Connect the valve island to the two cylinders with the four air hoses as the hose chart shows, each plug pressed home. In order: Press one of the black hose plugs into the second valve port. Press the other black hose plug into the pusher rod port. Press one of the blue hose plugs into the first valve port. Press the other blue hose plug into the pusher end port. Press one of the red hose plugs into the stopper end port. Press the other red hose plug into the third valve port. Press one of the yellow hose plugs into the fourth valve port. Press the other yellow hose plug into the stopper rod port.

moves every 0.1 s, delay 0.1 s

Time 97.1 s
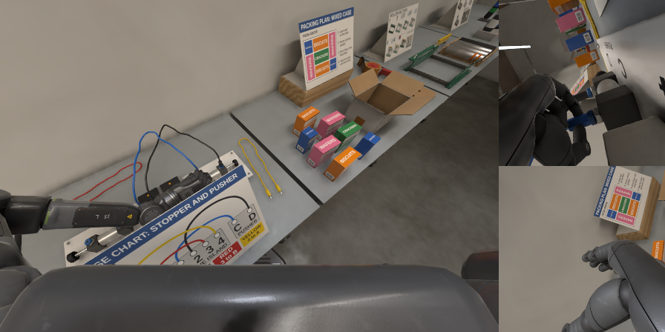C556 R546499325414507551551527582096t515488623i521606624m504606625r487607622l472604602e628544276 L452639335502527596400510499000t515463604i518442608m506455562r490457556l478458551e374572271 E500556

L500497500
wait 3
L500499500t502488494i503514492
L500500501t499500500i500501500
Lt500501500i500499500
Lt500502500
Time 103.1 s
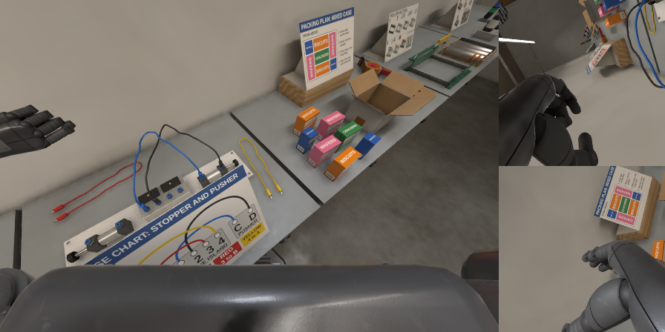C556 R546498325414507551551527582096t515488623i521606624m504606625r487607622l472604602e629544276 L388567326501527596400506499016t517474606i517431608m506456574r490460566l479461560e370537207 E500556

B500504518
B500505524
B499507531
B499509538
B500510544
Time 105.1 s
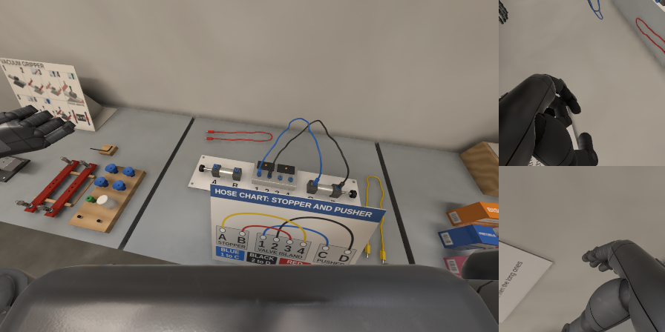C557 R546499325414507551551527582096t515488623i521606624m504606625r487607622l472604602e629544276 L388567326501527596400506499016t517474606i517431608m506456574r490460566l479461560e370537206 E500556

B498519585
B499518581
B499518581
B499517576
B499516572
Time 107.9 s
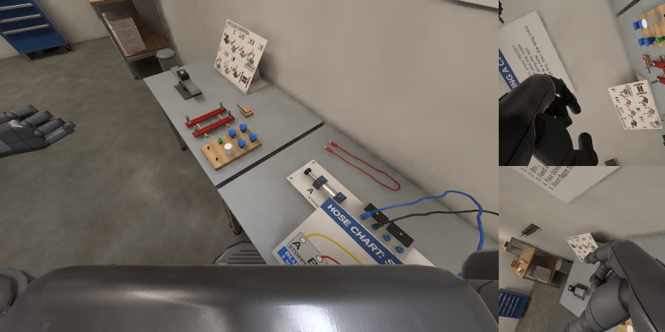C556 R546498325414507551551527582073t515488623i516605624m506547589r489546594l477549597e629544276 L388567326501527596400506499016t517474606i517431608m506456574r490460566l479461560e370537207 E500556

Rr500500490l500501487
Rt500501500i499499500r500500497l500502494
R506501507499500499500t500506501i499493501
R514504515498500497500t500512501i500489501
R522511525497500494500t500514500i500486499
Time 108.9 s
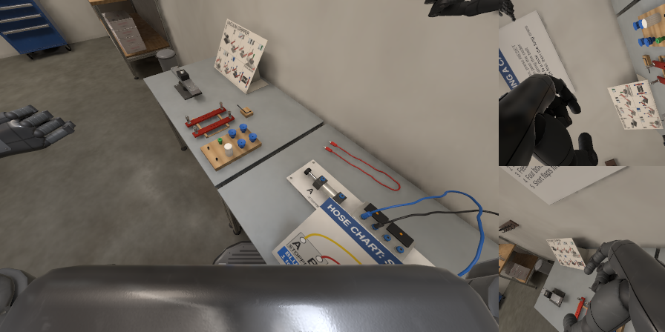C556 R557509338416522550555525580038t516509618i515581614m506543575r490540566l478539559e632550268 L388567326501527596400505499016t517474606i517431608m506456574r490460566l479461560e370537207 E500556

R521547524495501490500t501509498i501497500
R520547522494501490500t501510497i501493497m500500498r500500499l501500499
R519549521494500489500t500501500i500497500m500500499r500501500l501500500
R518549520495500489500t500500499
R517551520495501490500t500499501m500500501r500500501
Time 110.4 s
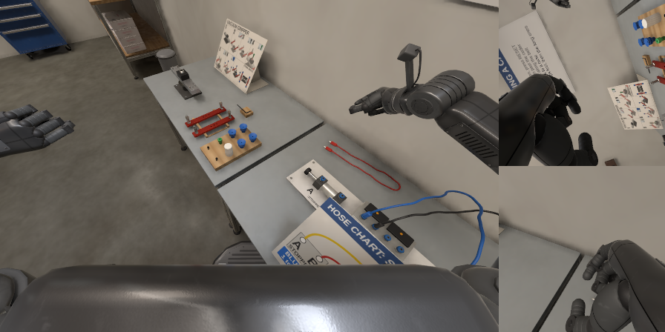C557 R585590367446575537567512573016t517525606i517569608m506543575r490540566l479539560e633563263 L388567326501527596400505499016t517474606i517431608m506456574r490460566l479461560e370537206 E500556

R511554513495501489500
R510555512495501489500
R509555512494501489500e488518515
R509554511495501489500e486518516
R509554510495501489500e485519515
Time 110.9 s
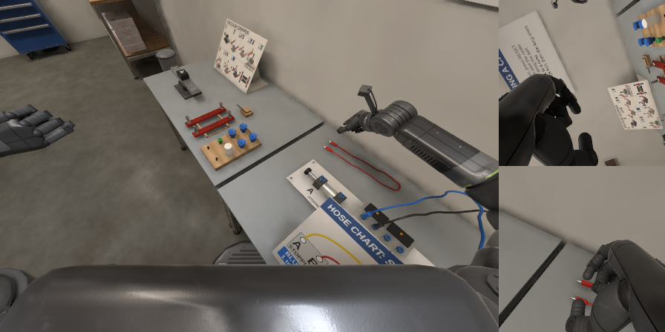C557 R590618373461587530569507572016t517525606i517569608m506543575r490540566l479539560e628573270 L388567326501527596400505499016t517474606i517431608m506456574r490460566l479461560e370537206 E500556

R508554509495501490500
R507552508495501490500
R505543506497500492500
R503534503498500496500
R502521501
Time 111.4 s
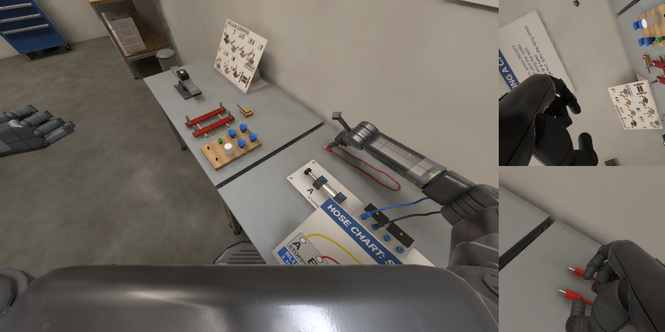C557 R595644377477595522570500571016t517525606i517569608m506543575r490540566l479539560e619583277 L388567326501528596400505499016t517474606i517431608m506456574r490460566l479461560e370537206 E500556

R501508501500501499500
R500501500
hold
hold
R502506502
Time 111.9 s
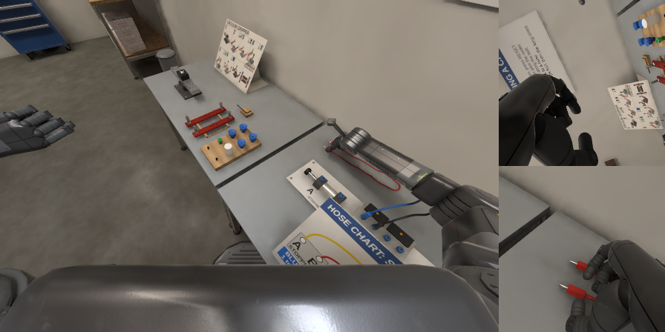C557 R595650377478595522571500571016t517525606i517569608m506543575r490540566l479539560e617586278 L388567326501527596400505499016t517474606i517431608m506456574r490460566l479461560e370537206 E500556

R504513503
R503517503
R502516502
R501515501
R501513500
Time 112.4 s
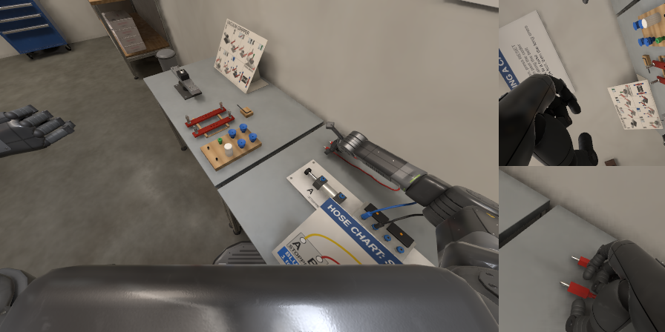C557 R596656378478595522571500571016t517525606i517569608m506543575r490540566l479539560e615588279 L388567326501527596400505499016t517474606i517431608m506456574r490460566l479461560e370537206 E500556

R500511500e497501502
R500509500
hold
R501503500
R501503500
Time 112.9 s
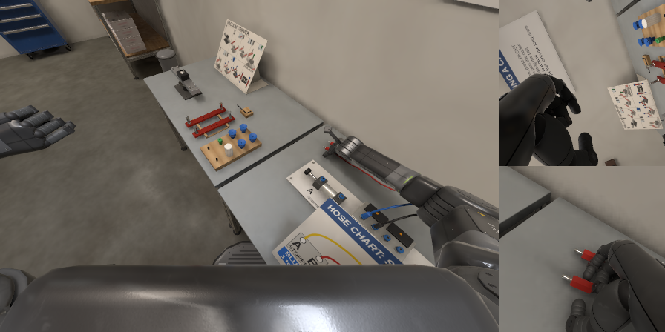C556 R596660379478595522571500571016t517525606i517569608m506543574r490540566l479539560e614590280 L388567326501527596400506499016t517474606i517431608m506456574r490460566l479461560e370537207 E500556

Rm500501500
Rt500500501
Rt500505501i500495500
R501502500
hold
Ri501495500
Ri501495500
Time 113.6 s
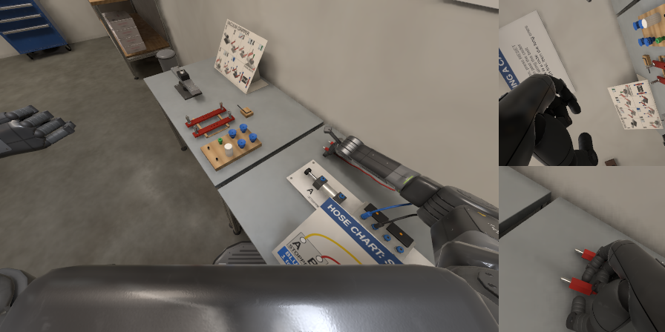C556 R596660379478595522571500571010t518529606i518564608m506544574r490540566l479539560e614590280 L388567326501527596400506499016t517474606i517431608m506456574r490460566l479461560e370537207 E500556

Rt500502500i501495500
Rt500503500i500495500
Rt500504500i500495500
Rt500503499i500496498r500500499l500500499
Rt501511494i502489493m500500497r500500497l500500498
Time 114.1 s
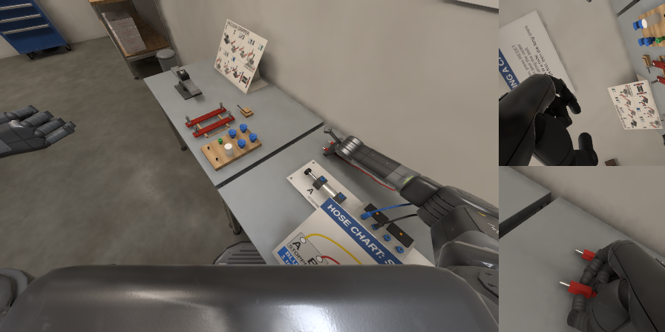C556 R596660379478595522571500571005t518531607i518559608m506544574r490540566l479539560e614590280 L388567326501527596400506499016t517474606i517431608m506456574r490460566l479461560e370537207 E500556

Rt502518489i504483487l501500497
Rt502520489i504482487m500500497r500500497
Rt502520489i504481488m500500497r500500497l501501497
Rm500500497r500500497
Rm500500497r500500497l500500498
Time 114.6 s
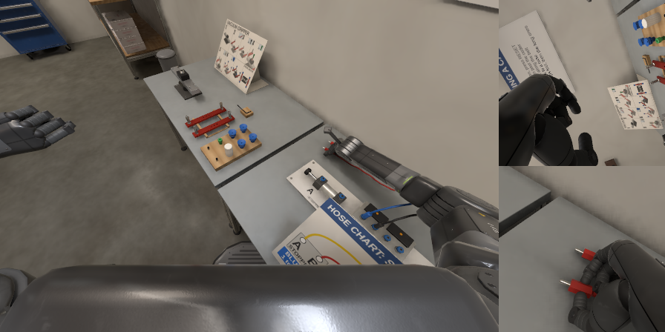C557 R596661378478595522571500571002t518534605i519557606m506544571r490540563l479539557e614590279 L388567326501527596400506499016t517474606i517431608m506456574r490460566l479461560e370537207 E500556

Rm500500497r500500497l500500498
hold
Rm500500497r500501497l500501498
hold
Rm500500497l500501498
hold
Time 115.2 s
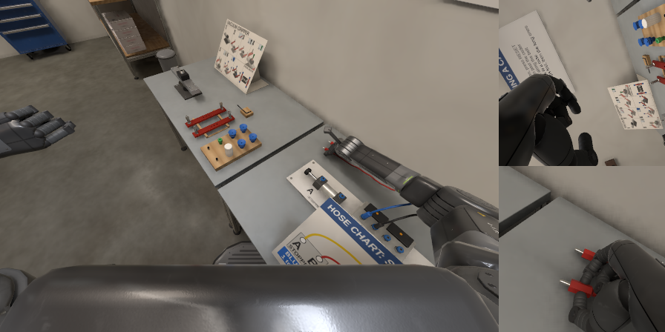C556 R596661378478595522571500571001t518534606i519557607m506544566r490540558l478541553e614590280 L388567326501527596400506499016t517474606i517431608m506456574r490460566l479461560e370537207 E500556

Rm500501498r500501499
hold
R501500501
R501492501r499502499
R501482501
R501471501501496496500t502516490i503484491l500501499
R500465500502491491500t501512493i502488494m500501499r500501499
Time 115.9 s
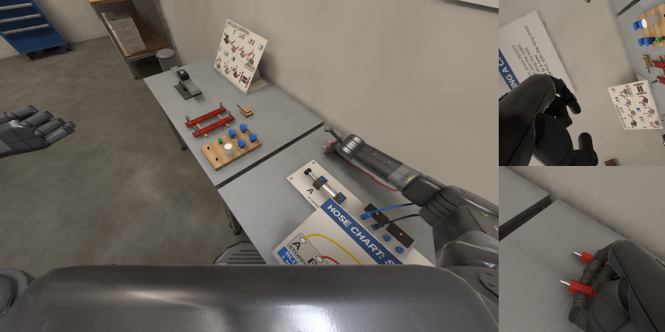C557 R596659378479595522571500571002t518534606i519557607m506545563r490542556l478541551e615588279 L388567326501527596400506499016t517474606i517431608m506456574r490460566l479461560e370537206 E500556

R500463500503488487500t500508495i501491496
R499464499503487485500m500500499
R499464500504487485500m500499500
R500464499504486485500
R499463499503486485500e512481495
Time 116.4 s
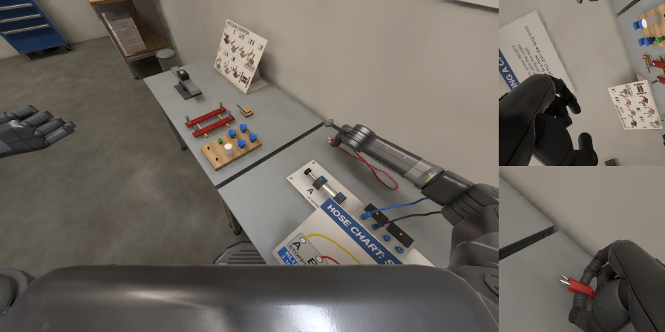C557 R596640378495597524554482582003t518534606i518558607m506545562r490543555l478542550e621581277 L388567326501527596400505499016t517474606i517431608m506456574r490460566l479461560e370537207 E500556

R499464498503486484500e511481496
R498465497503487485500
R498465496503487485500
R497464495504487485500
R497465494504487485500
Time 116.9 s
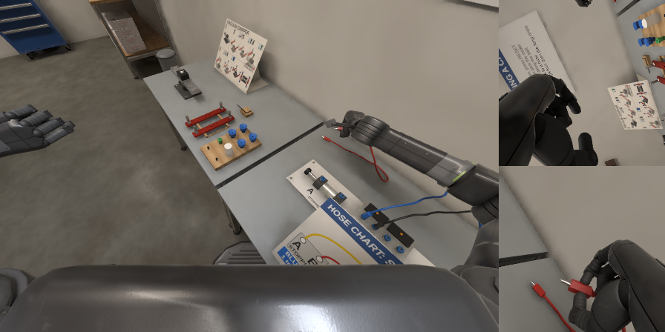C557 R596621377515594531526466590002t518534606i518557607m506545562r490543555l478542550e626573274 L388567326501527596400506499016t517474606i517431608m506456574r490460566l479461560e370537206 E500556

R496466491503486485500t501509495i502490495m500500501r500500501
R495467489503486485500t501508496i502491496
R493470484503486485500
R492474479504487485500
R491483474504487485500t500509495i501490495
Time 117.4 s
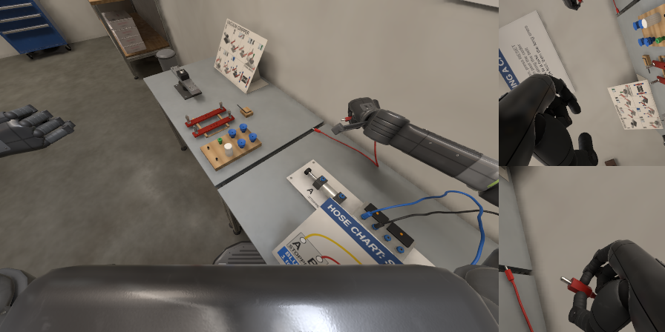C557 R594603372530585543493457590002t518534606i519558608m506545563r490543556l478542551e631565267 L388567326501527596400505499016t517474606i517431608m506456574r490460566l479461560e370537206 E500556

R490492470503487485500t501512494i502488493
R490501467503486485500t501514492i503486491
R492507467503486485500t501515491i502484490
R493512468503486485500t503517490i500483489
R494514469503487485500
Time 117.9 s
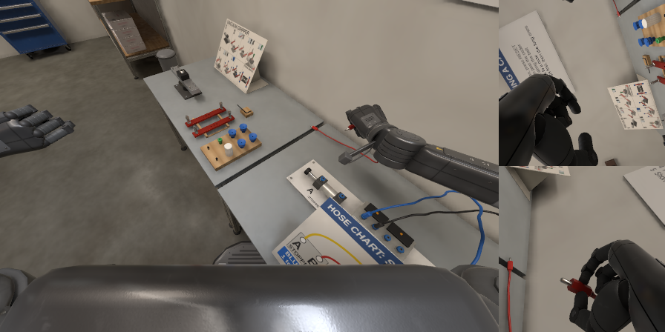C557 R590599359539574555464457583001t517535605i520557608m506545563r490543556l478542551e636559255 L388567326501527596400506499016t517474606i517431608m506456574r490460566l479461560e370537207 E500556

R495516469503487485500t502512494i503487492m500500499r500500499
R497517469503487485500t501508496i502490494
R498518469503486485500
R498518470504486485500
R498518471504487485500
